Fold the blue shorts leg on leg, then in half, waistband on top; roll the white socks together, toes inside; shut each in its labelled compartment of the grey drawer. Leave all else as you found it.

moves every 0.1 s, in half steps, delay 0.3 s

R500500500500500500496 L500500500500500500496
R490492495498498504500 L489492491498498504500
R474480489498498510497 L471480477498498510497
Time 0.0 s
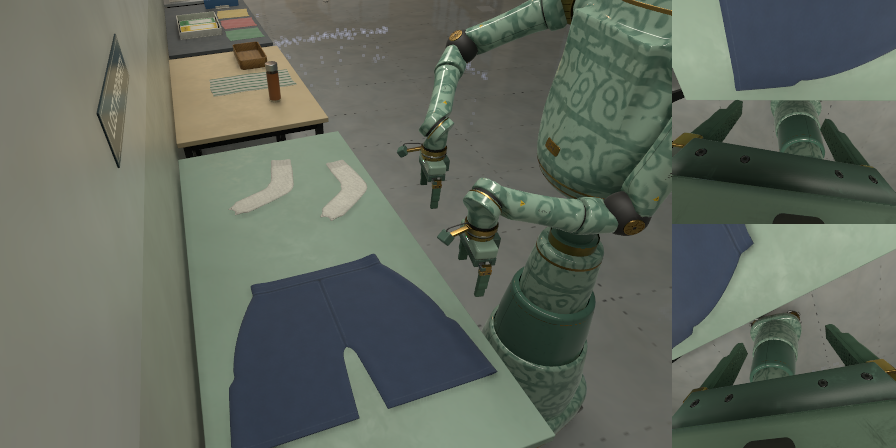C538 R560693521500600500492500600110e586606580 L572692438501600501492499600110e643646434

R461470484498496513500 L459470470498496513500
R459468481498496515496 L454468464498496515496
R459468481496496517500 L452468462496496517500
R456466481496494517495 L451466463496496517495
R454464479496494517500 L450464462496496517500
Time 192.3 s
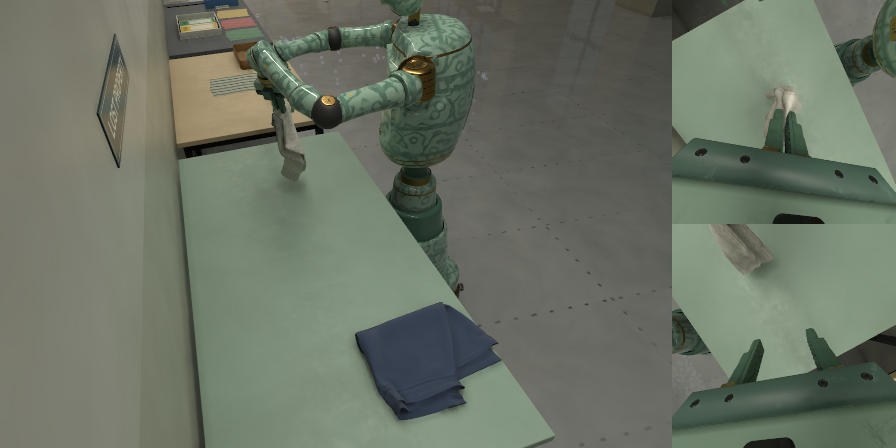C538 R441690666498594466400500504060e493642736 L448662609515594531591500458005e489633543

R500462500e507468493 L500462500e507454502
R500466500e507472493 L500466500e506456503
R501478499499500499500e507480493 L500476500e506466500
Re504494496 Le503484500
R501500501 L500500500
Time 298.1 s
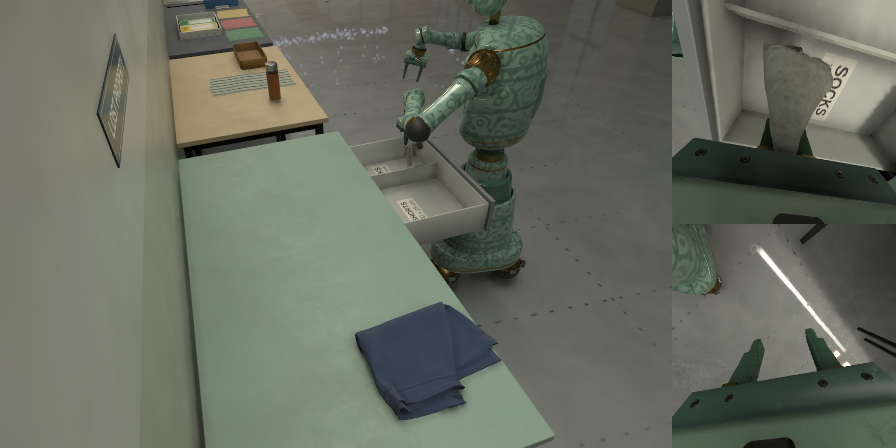C538 R586717807481598508405480523058e657682836 L571747698496599512405500469012e567690619

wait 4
L503508503502500496500
L503518506503500492500
L501520507505500488500
L503520506505500488500
L503520506505500488500
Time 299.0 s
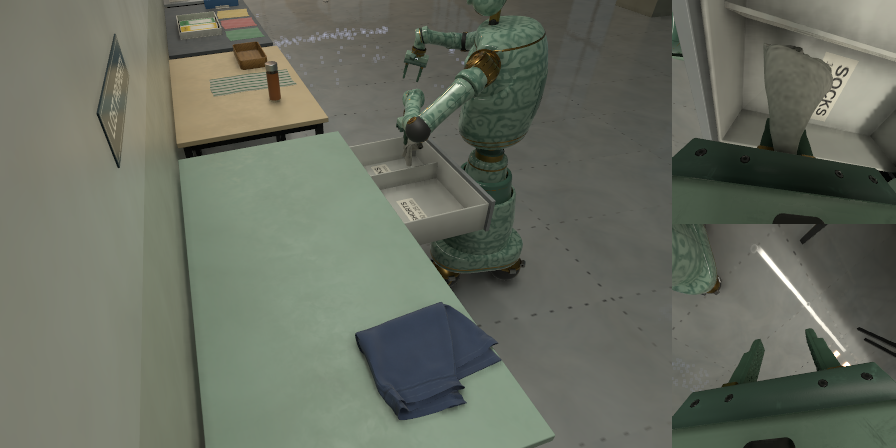C538 R586717807481598508405480523058e657682836 L571748699498599512405501469012e567690619

L504520507505500488500
L503522506505502488500
L504522504505502488500
L506520503504500486500
L504520502504500486500
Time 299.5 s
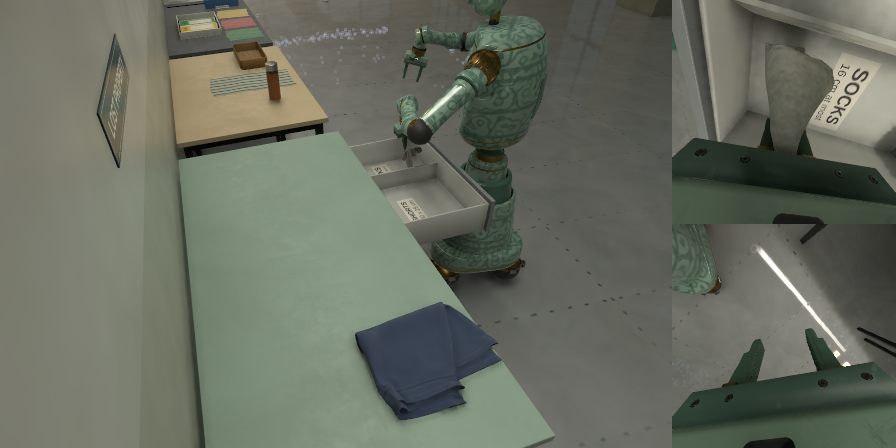C538 R586717807481598508405480523058e657682836 L572754701509598516406514469012e569692619

L499522501503500492500
L493522498
L486522494
L479522492
L476520492
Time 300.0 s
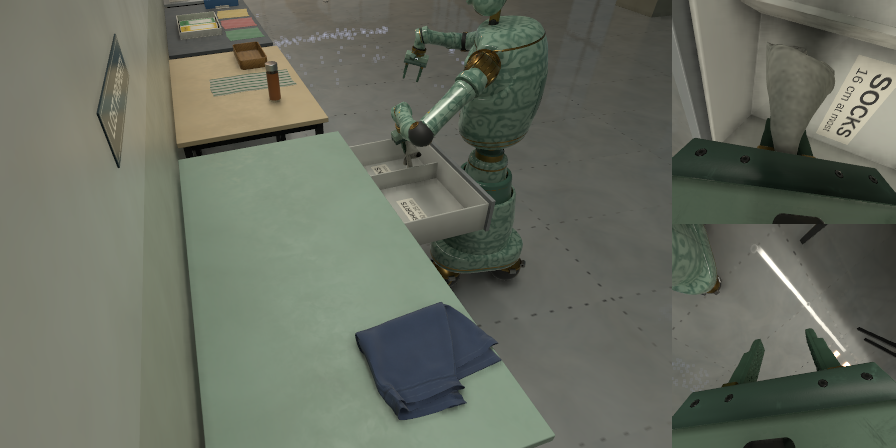C538 R586717807481598508405480523058e657682836 L572760702520596519408525470012e570695620

L474520492
L474518492
L474518492500500503500
L472516490500500506500
L471514489498500507500
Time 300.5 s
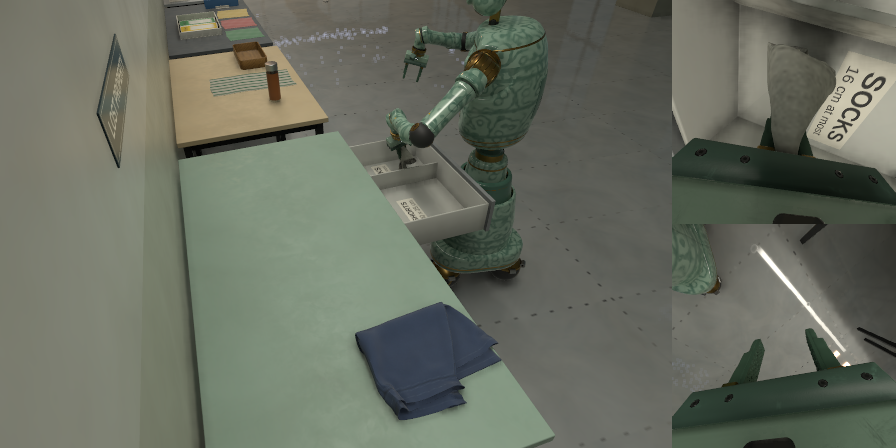C538 R586717807481598508405480523058e657682836 L567766700520596519408525470012e571696620

L469514490498502507500
L469514490498502507500
L471512491497500508500
L471510491497500508500
L472508490498500510500
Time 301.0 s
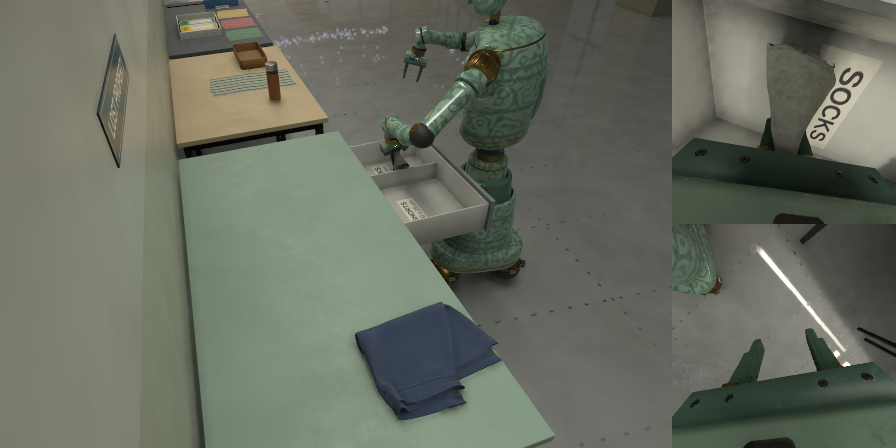C538 R586717807481598508405480523058e657682836 L558771697516597518407521470012e571697621

L475508490498500510500
L476508492497500511500
L478506493496500514500
L479506492496500514500
L479506492495500512500
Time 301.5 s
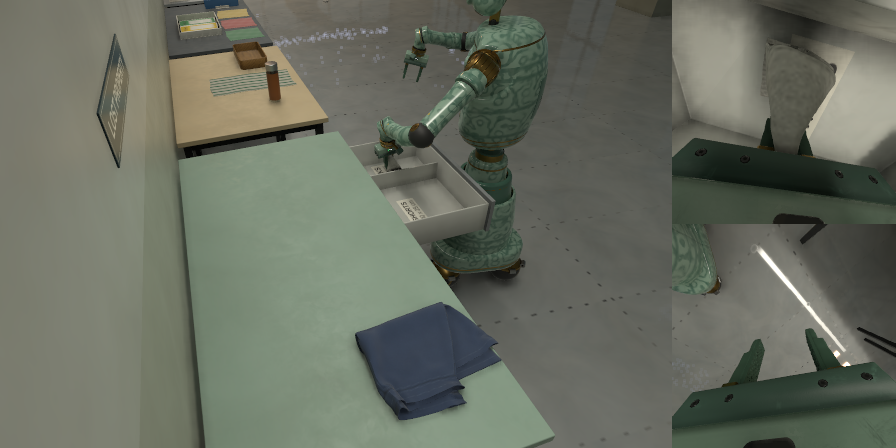C538 R586717807481598508405480523058e657682836 L550775694508598516406512470012e571697621

L481504493495502512500
L481504493496502514500
L482504495496500514500
L483502493495500512500
L485502495495500512500
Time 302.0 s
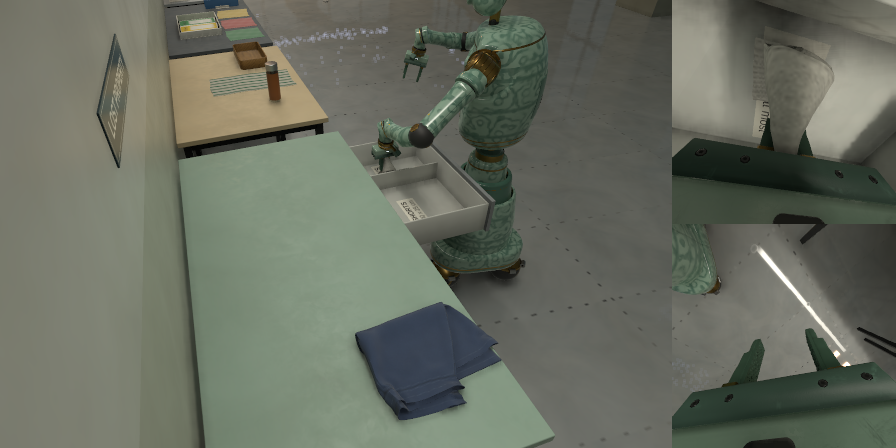C538 R586717807481598508405480523058e657682836 L544776693496599512405500469012e571698622

L486502496495500512500
L493500495
hold
L500500500
hold
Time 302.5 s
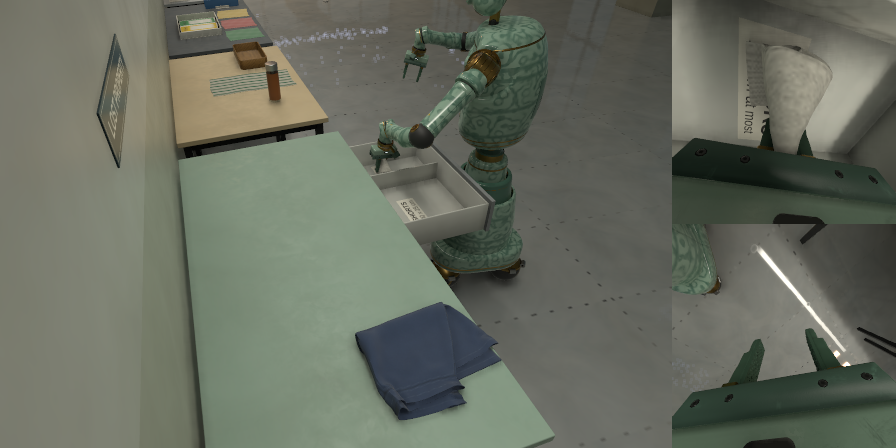C538 R586717807481598508405480523058e657682836 L540777691485599508405489469012e571698622

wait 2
L499500499500500503500
L496500498500500508500
L494502497496502514500
L492502497495502515500
L490502498495500515500
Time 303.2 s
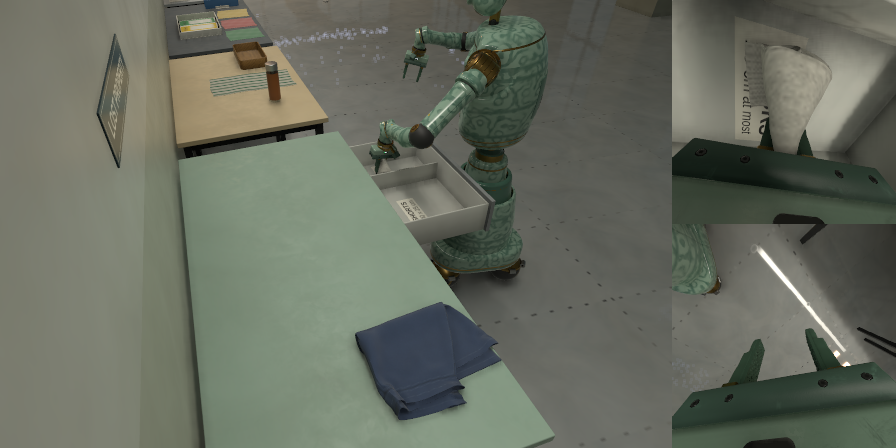C538 R586717807481598508405480523058e657682836 L539777691483598507406486469012e571698622

L490502495495500515500
L490502495495500515500
L492502497495500515500
L492502497493500517500
L492502497495500518500
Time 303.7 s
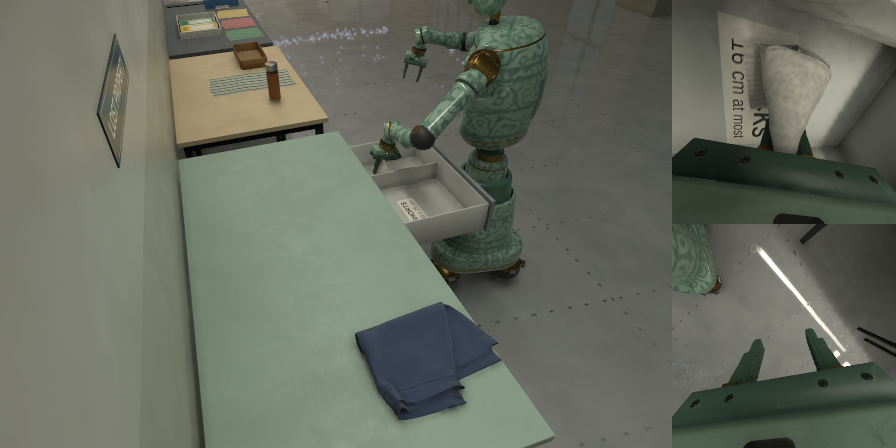C538 R586717807481598508405480523058e657682836 L537778690472596504408474471012e573700622

L492502497495500518500
L492500497495502518500
L493500498495502518500
L493502498495500518500
L493502498493500517500
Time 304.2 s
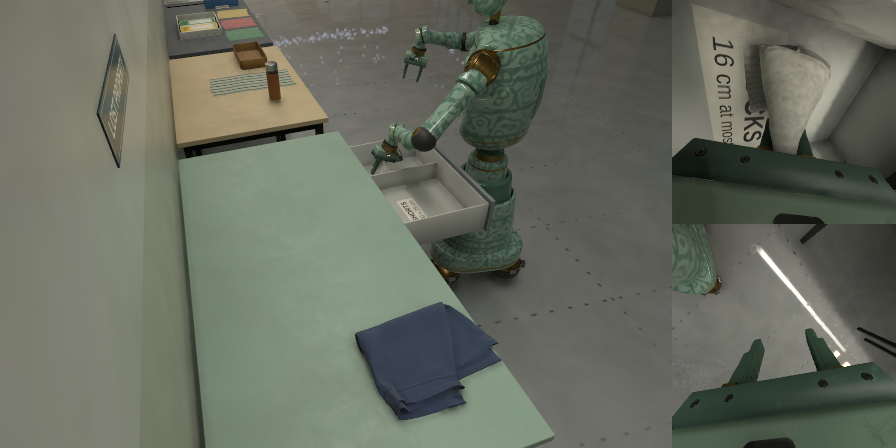C538 R586717807481598508405480523058e657682836 L534779689456590499414458472012e574702624

L493500498493500517500
L494500497495500518500
L494500497495500518500
L494500497495500515500
L496500498495500515500
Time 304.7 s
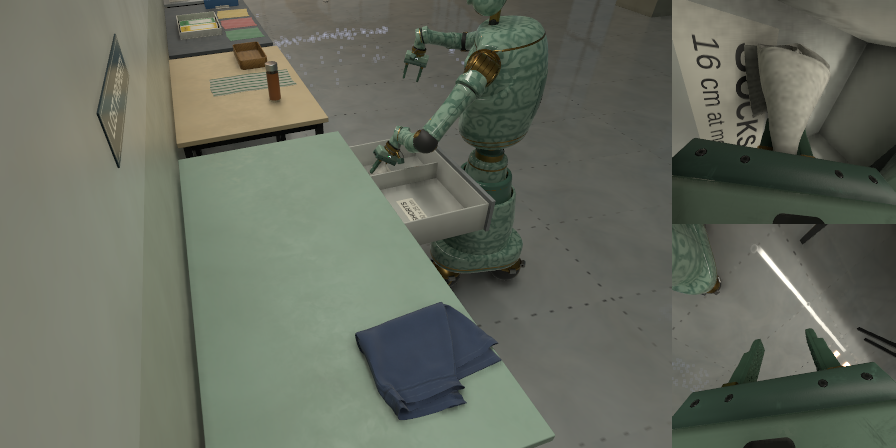C538 R586717807481598508405480523058e657682836 L532779689443582494422443475012e576705626

L496500498495500515500
L496500498495500515500
L496500498495500515500
L496500498496500514500
L499500499498500513500
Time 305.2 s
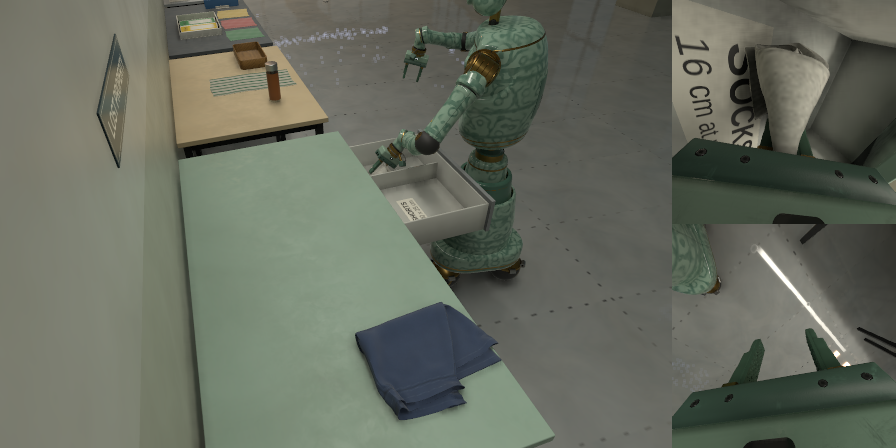C538 R586717807481598508405480523058e657682836 L531779688431572491431431478012e578708628

hold
L500502500
hold
hold
L496498498500500500510
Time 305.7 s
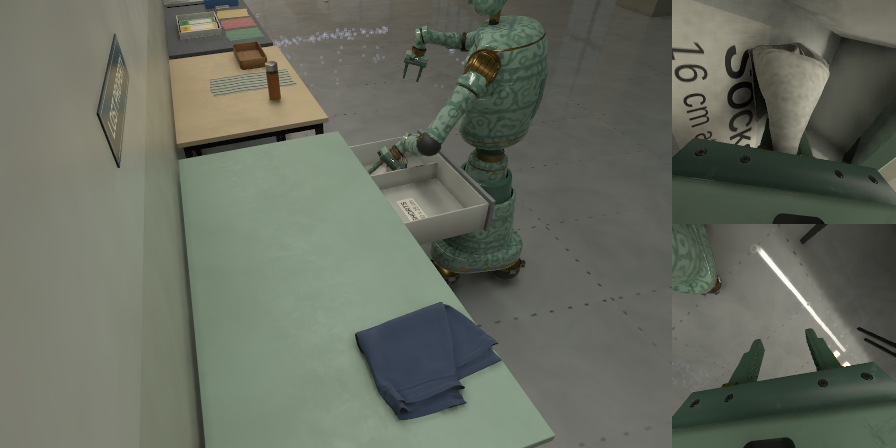C538 R586717807481598508405480523058e657682836 L530778688424563489439423480012e580711629

L492496497500500500517
L492494497
L497500497500500497509
L494498497
L496500498501500499503
L499498499500500500500
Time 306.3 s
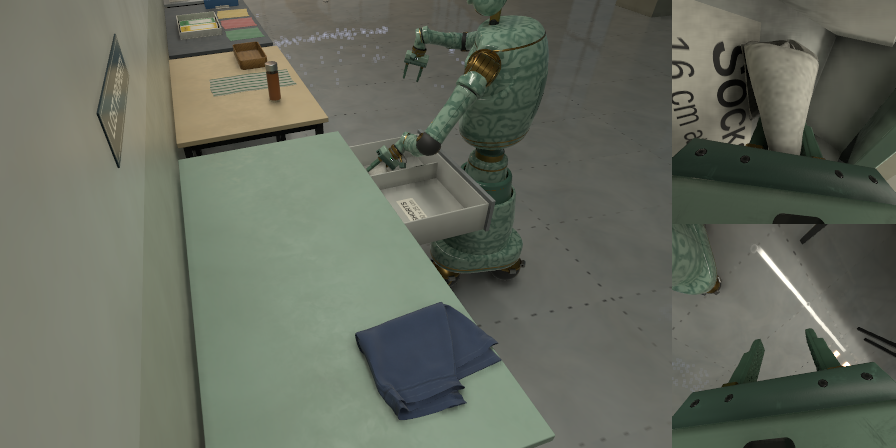C538 R586717807481598508405479523058e657682836 L529777688423563489440423481029e580710629

L499498501
L500496506
L501494507
L501494510
L502494511500500500503
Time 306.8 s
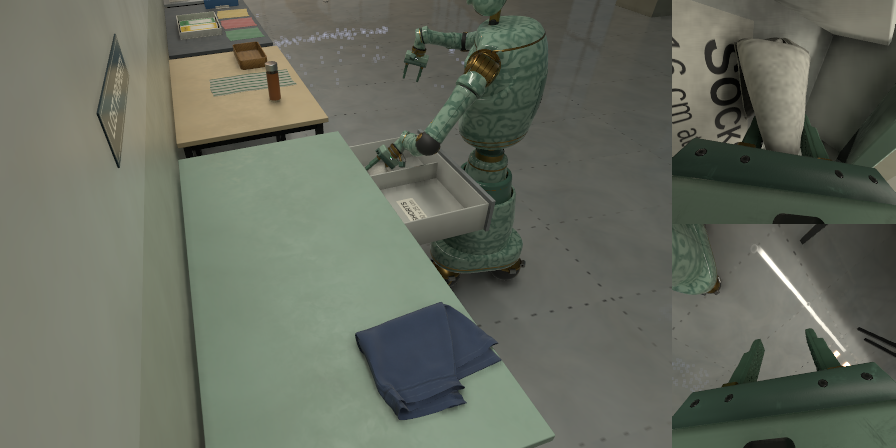C538 R586717807481598508405480523058e657682836 L528776688423563488439423481039e579709629

L504494513
L504494513
L504494510
L505492509
L505492509
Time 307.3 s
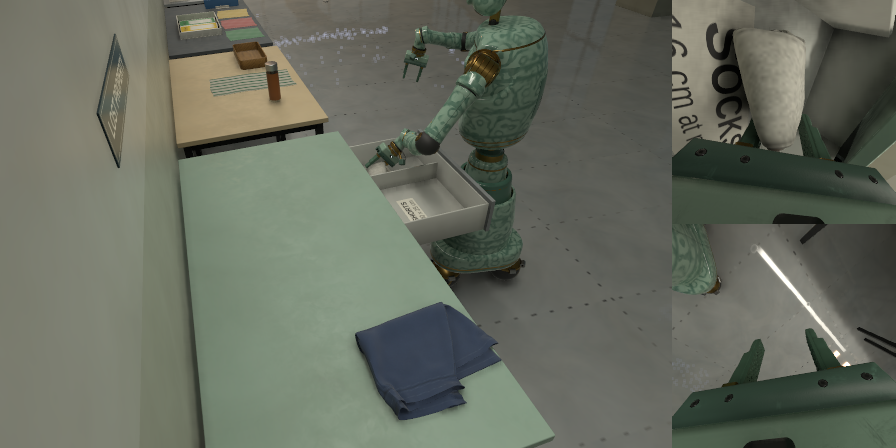C538 R586717807481598508405480523058e657682836 L528775690423563488439423481043e579710630

L505494509
L507494510
L507492510
L507492510
L505492509
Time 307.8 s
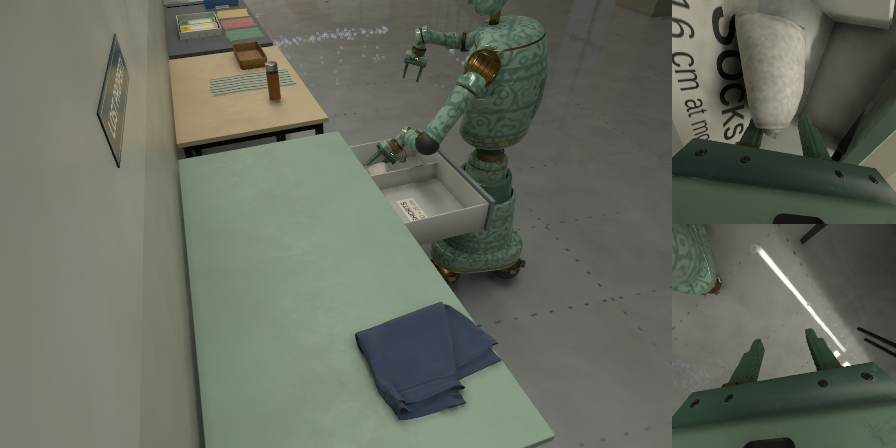C538 R586717807481598508405480523058e657682836 L529773693424563488439423481043e579711632

L507492507
L507492507
L507492507
L507492505
L507492505
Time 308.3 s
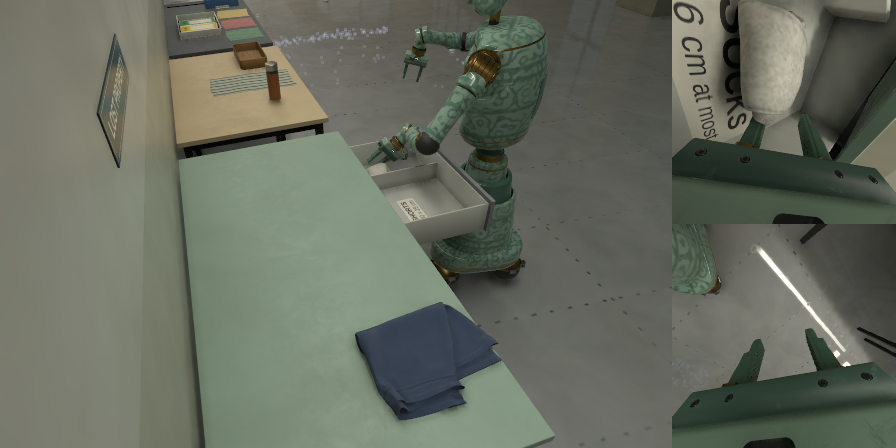C538 R586717807481598508405480523058e657682836 L531771696424563488439423481043e580712633

L507492502
L508492503
L507490502500500500503
L506490503
L506492503
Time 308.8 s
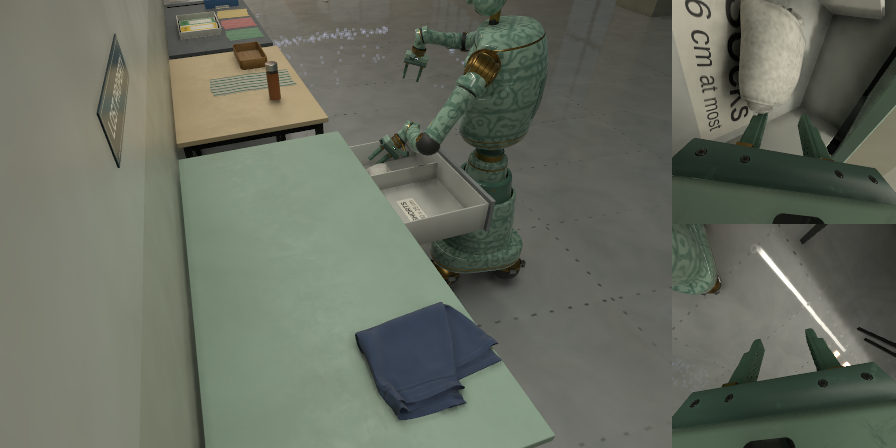C538 R586717807481598508405480523058e657682836 L533769697424563488439423481043e580712634

L507490502
L507488502
L504490502
L504490502
L506490503
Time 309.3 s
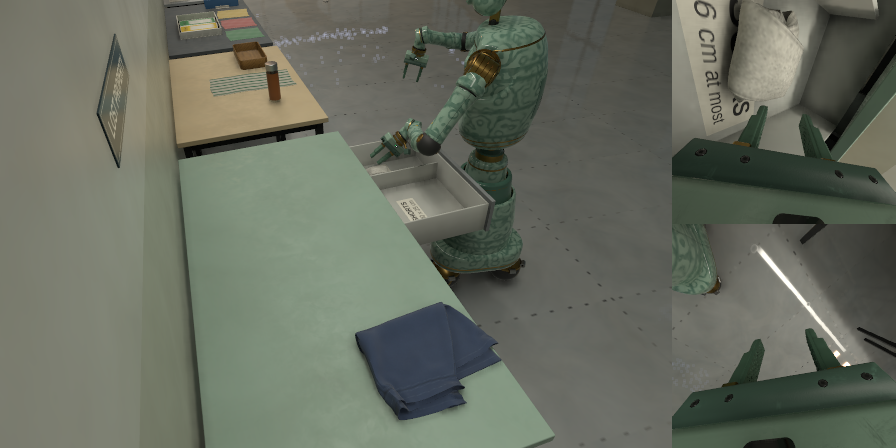C538 R586717807481598508405480523058e657682836 L535766698424563488439423481046e581713634

L506490500
L506490500
L504490502
L504490502
L504490502
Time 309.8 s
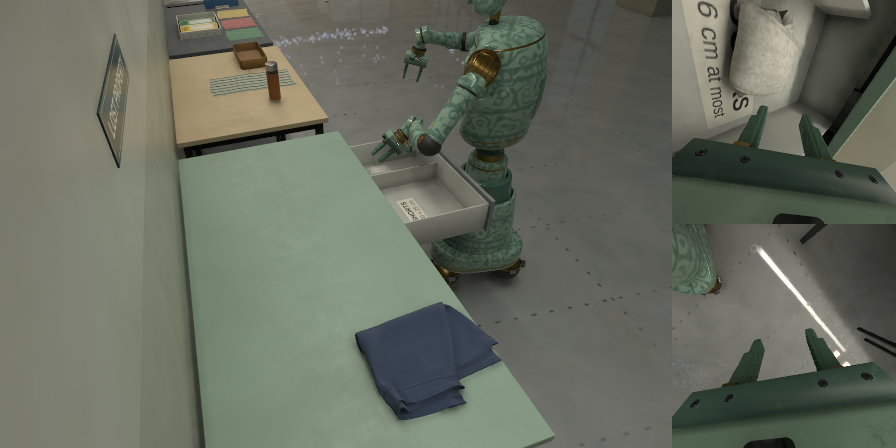C538 R586717807481598508405480523058e657682836 L536764699424563488439423481046e582713634

L504490502
L504492502
L503496500
hold
L501498499
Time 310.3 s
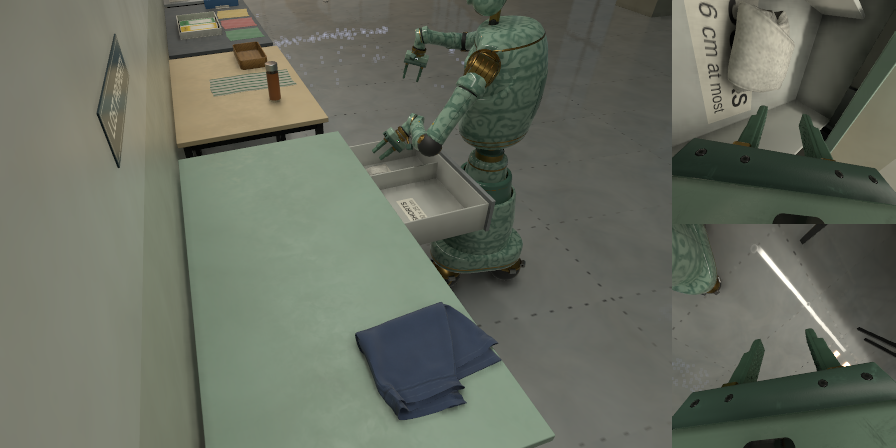C538 R586717807481598508405480523058e657682836 L537761699424563488439423481046e582713633

hold
L501496499501500499504
R499500499 L504480499505494493500
R497500497500498500503 L507462496508488488505
R497498497 L510454496508488485500
R497498497501498499500 L509454495508486485503
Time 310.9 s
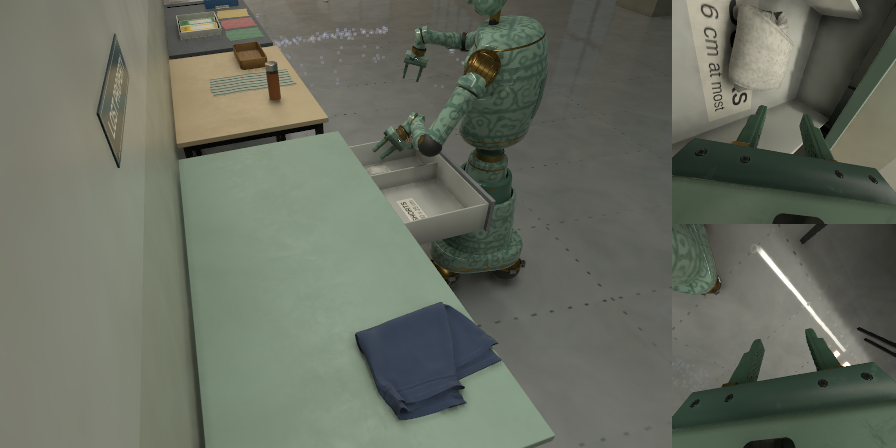C538 R586717807481598508405480523058e657682836 L538760699424564488438424480050e582713633

R497500497 L509456498509484483500
R496500496501498499500 L509458498509484483503
R496500496 L510460499509486483500
R496500496501498501500 L509464498508486485500
L504478499503490492500e494502514
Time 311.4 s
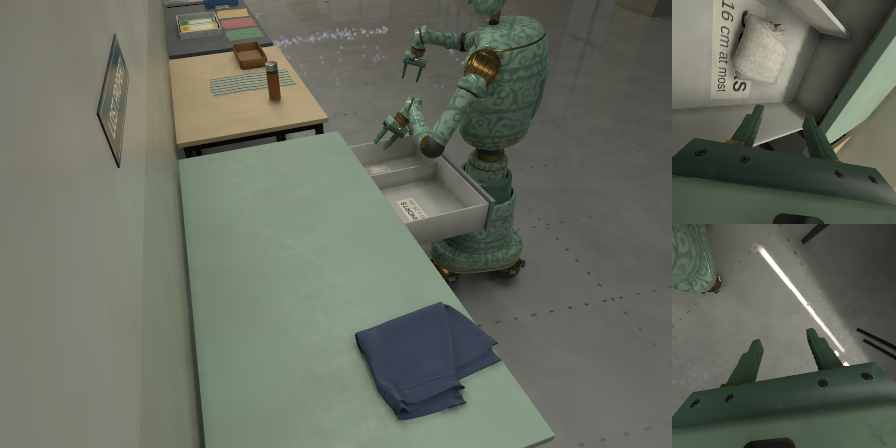C538 R585717806482598509404480521061e656682836 L540749698436575486432435466056e585716634

Le458474489
L499498499500500500500e443458479
L500500497e443450479
Le443446484
Le442442490
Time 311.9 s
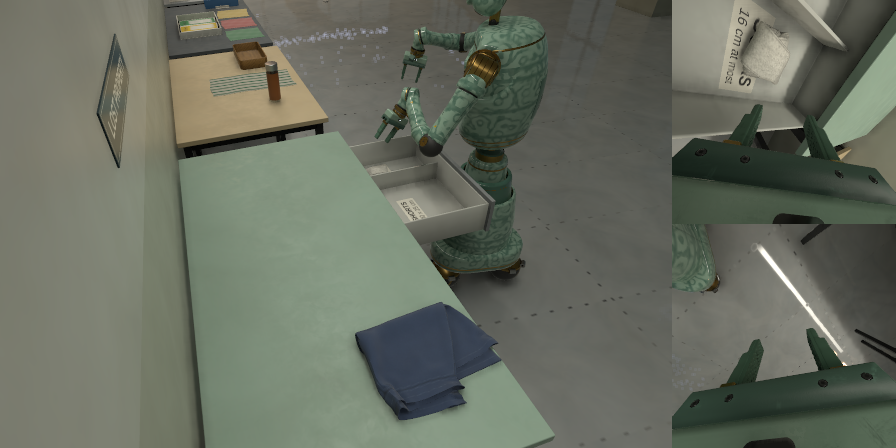C538 R584717805481598509404480520061e655683836 L541741698445582485429444457059e584716637

Le446442494
Le449440497
L501500499e452438503
L501498499500498497503e457438506
R499498499500498500500 L504490499503494492500e470452503
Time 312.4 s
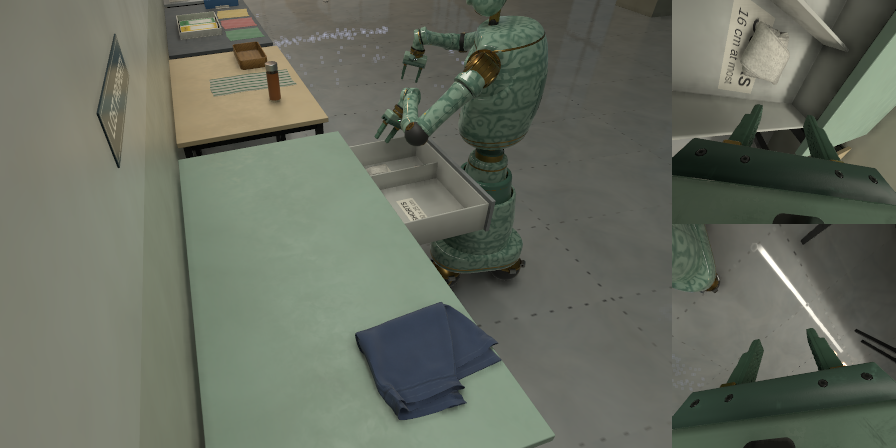C538 R584717805481598509404480520061e655683836 L541741698445582485429444457059e569702633

R496498496501498499500 L507480499508488485500e483470499
R495500494501498499500 L508478500511482485500
R495500494501496499500 L507478502509478489500
R495500494501494499500 L507480502509478492500
R495500494501494499500 L507482502509476492500
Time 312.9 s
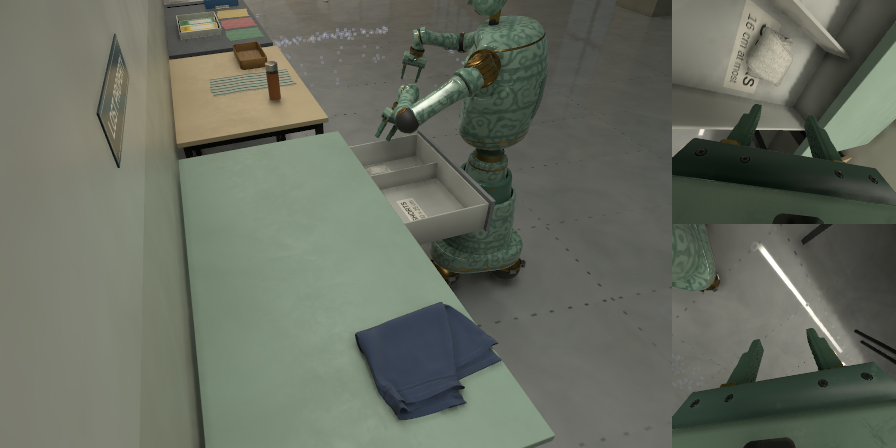C538 R584717805482598510404480518061e654683835 L542739698451586485429451450062e559688634

R493500493501496499500 L506482500510476491500
R492500494503496500500 L504484502510476491500
R492500494503494500500 L506484503508476490500
R492500491503494497500 L507484505508476490500
R492500491503496497500 L505486506510476491500
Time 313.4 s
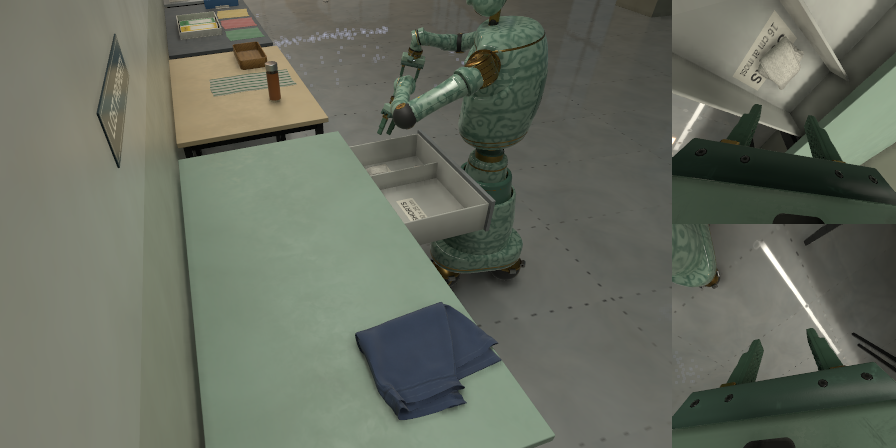C538 R582717803482598510403481514061e651683834 L544734698463591484438463431062e557684634

R490498492501496499500 L504488504510474491500
R489498491501494499500 L504486504510474491500
R491500490503494500500 L505486506510474491500
R491502490503496500500 L505488506510474491500
R489500491501496499500 L504488507510474491500
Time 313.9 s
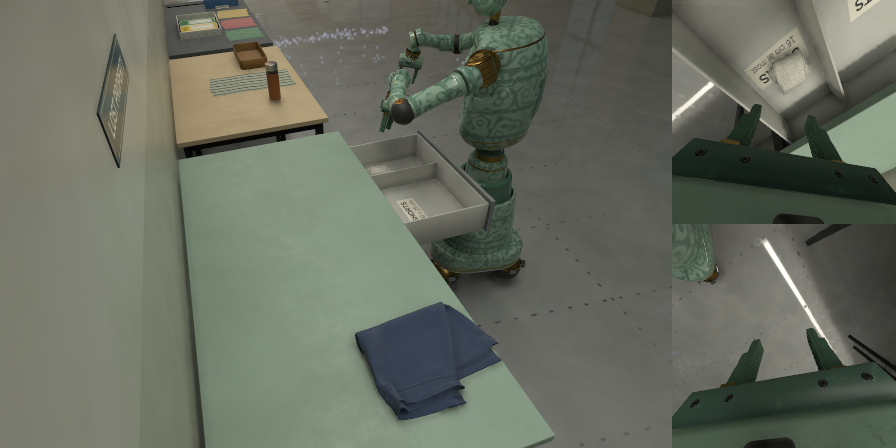C538 R579717801483598512402482509061e647683833 L545730699474595485452473416062e555679635

R489500491503494497500 L505490509510474491500
R489500491504494499500 L505490509510476491500
R488500489503494500500 L505490509510474491500
R488500489501494499500 L505490509510474491500
R488500489501496499500 L505492509510474491500
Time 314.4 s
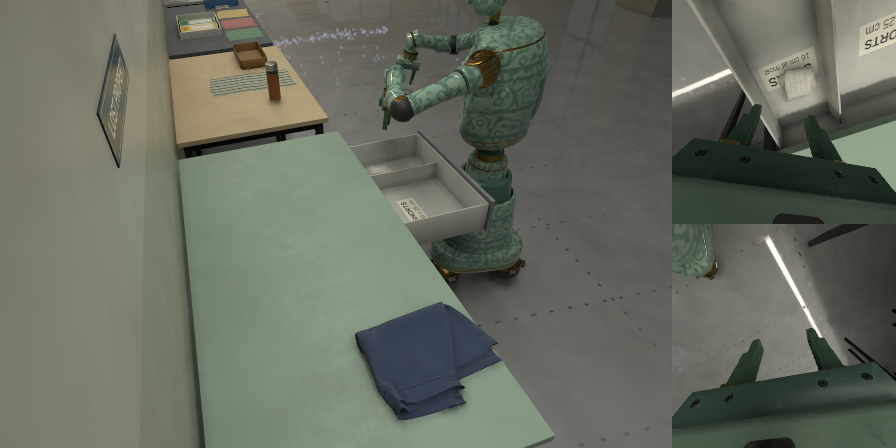C538 R576718799484598513401484503061e642684831 L547727702487599490476487404062e554677634

R488500489501496499500 L505492509510474491500
R489500488503494500500 L505494509509472492500
R491498490504494499500 L504494510507472493500
R489500491503494497500 L504492510506472495500
R488500489503492497500 L504492510504470496500e501502504
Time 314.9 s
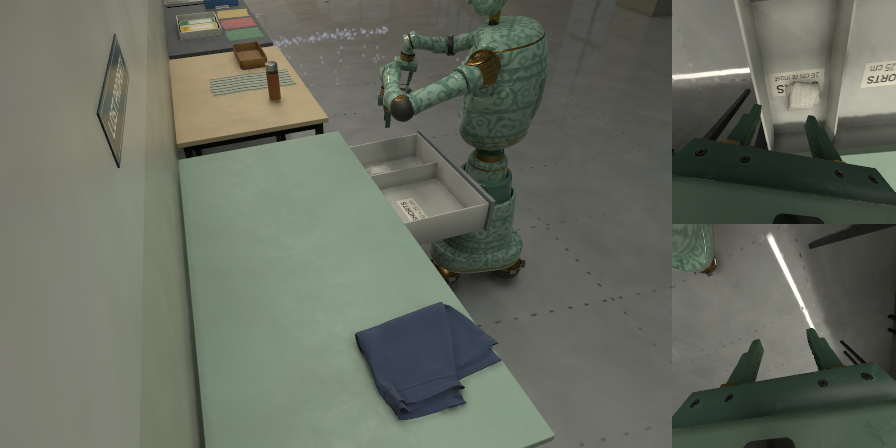C538 R572718796485598514401485497061e638684828 L548725704498600498500498400062e554675633

R488500489504492499500 L502494511502470496500e501510507
R488500489503494500500 L504496513502470496500
R486500488501494499500 L502496514504470496500
R486498488503492497500 L503494516504470496500
R486500488504492499500e484508485 L503494516502470496500
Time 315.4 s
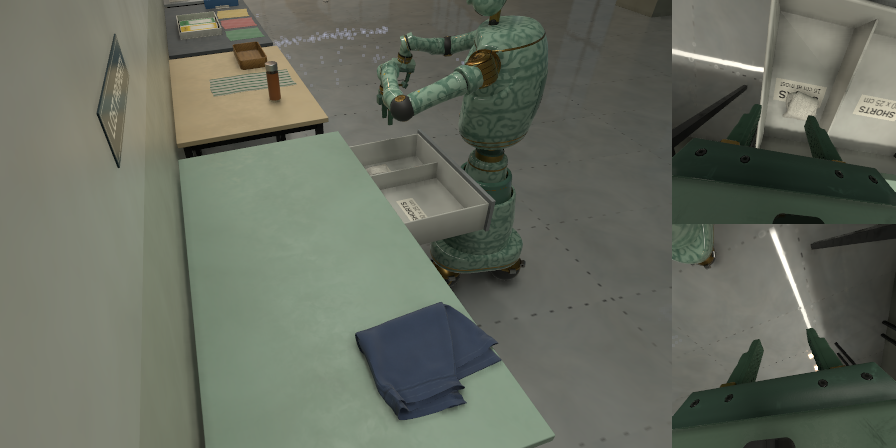C538 R569718793486598517401487491061e633684826 L548723707502600502526501403062e554676633

R488502489504492499500 L502494517502470496500
R488502489503494497500 L502494517503470497500
R485498489503494500500 L502494517504470496500
R486500488503492500500 L502496517504470496500
R486500488503492497500 L502496517502472496500
